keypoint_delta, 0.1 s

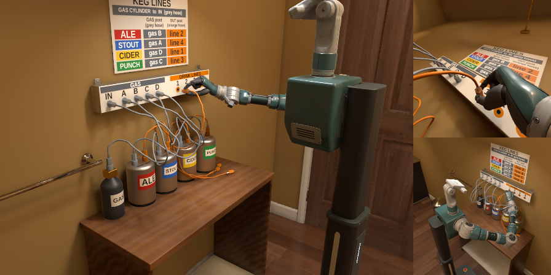R -85 276 1485, -96 28 -10, -24 -92 -30, 5, tips 16 32 124, 16 60 125, 7 46 62, -10 43 55, -22 42 50. Base. Camera 727, 0 32 95, 100 -1 0

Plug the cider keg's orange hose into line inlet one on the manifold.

R500500500499495498501505501t504520493i503484494m500500500r500500500l501499501 B500500500
